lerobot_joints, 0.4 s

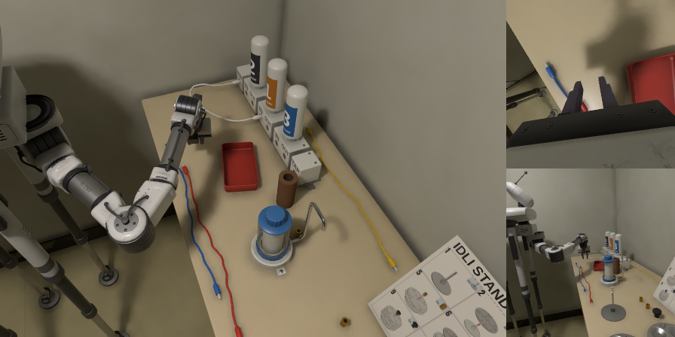R joints 68 85 -82 127 96 -79 -15, 640 42 81, 9 35 -93, 96 -28 -1, 30. Torso joints 628. Base. Camera 487 -820 968, 25 59 -77, 93 -37 2
{"j1.pos": 68.4, "j2.pos": 84.5, "j3.pos": -82.1, "j4.pos": 127.4, "j5.pos": 96.4, "j6.pos": -79.2, "j7.pos": -15.1, "grip.pos": 27, "t1.pos": 628.3, "forward.pos": 0.0, "left.pos": 0.0, "turn_left.pos": 0.0}

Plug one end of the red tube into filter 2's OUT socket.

{"j1.pos": 78.0, "j2.pos": 82.5, "j3.pos": -81.4, "j4.pos": 128.9, "j5.pos": 103.2, "j6.pos": -85.2, "j7.pos": -36.5, "grip.pos": 27, "t1.pos": 629.8, "forward.pos": 0.1, "left.pos": 0.0, "turn_left.pos": 0.0}
